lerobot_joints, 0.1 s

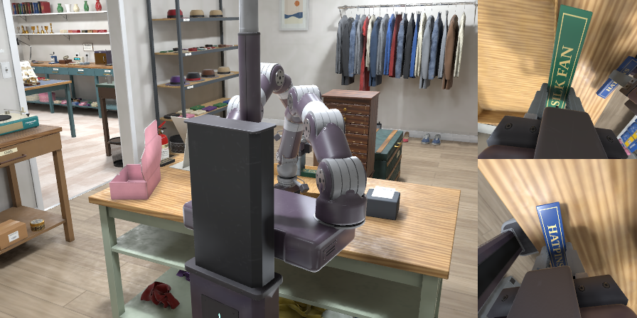R joints -50 49 12 89 0 29 -35, 343 147 834, -1 0 -100, 100 -10 -1, 33. L joints 2 45 -1 90 0 46 -81, 528 207 943, 1 0 -100, -98 -20 0, 38. Torso joints 704. Base. Camera -929 -650 1514, 75 59 -30, 62 -79 -2
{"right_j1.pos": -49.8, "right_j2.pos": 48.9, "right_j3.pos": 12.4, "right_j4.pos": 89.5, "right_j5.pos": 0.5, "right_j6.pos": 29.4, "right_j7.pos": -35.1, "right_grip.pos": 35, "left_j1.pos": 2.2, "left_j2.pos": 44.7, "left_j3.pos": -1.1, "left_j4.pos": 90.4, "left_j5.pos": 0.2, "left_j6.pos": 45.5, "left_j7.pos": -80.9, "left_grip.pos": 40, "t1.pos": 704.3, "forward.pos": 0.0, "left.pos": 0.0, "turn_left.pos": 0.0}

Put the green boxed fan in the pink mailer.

{"right_j1.pos": -48.2, "right_j2.pos": 38.6, "right_j3.pos": 14.2, "right_j4.pos": 99.5, "right_j5.pos": 0.5, "right_j6.pos": 27.9, "right_j7.pos": -37.0, "right_grip.pos": 0, "left_j1.pos": 2.1, "left_j2.pos": 44.6, "left_j3.pos": -1.1, "left_j4.pos": 90.5, "left_j5.pos": 0.2, "left_j6.pos": 45.5, "left_j7.pos": -80.9, "left_grip.pos": 30, "t1.pos": 704.4, "forward.pos": 0.0, "left.pos": 0.1, "turn_left.pos": 0.0}
